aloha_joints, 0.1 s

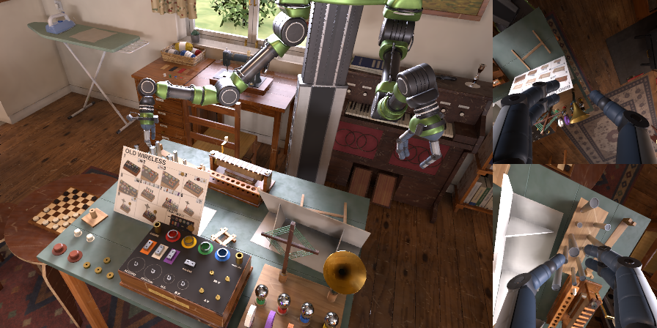R joints 73 40 65 33 -93 105, 286 -817 256, -8 -7 -99, -99 -10 9, 29, tips 0 -23 145, 12 22 147, -12 22 147. L joints -14 57 79 -34 -106 -148, 693 123 531, 1 5 -100, 80 60 4, 44, tips 0 31 145, 12 -31 147, -12 -30 147. Torso joints 729. Base. Camera 1479 -376 1133, -77 0 -64, -3 100 3
[-0.251, 0.989, 1.385, -0.590, -1.842, -2.588, 0.35, 0.000, 0.031, 0.145, 0.012, -0.031, 0.147, -0.012, -0.030, 0.147, 1.279, 0.695, 1.135, 0.572, -1.630, 1.831, 0.23, 0.000, -0.023, 0.145, 0.012, 0.022, 0.147, -0.012, 0.022, 0.147, 0.729, 0.000, 0.000, 0.000]

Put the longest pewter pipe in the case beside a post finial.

[-0.249, 0.989, 1.385, -0.589, -1.841, -2.589, 0.35, 0.000, 0.031, 0.145, 0.012, -0.030, 0.146, -0.012, -0.030, 0.147, 1.297, 0.718, 1.041, 0.609, -1.564, 1.893, 0.22, 0.000, -0.023, 0.145, 0.012, 0.023, 0.147, -0.012, 0.023, 0.147, 0.729, 0.000, 0.000, 0.000]
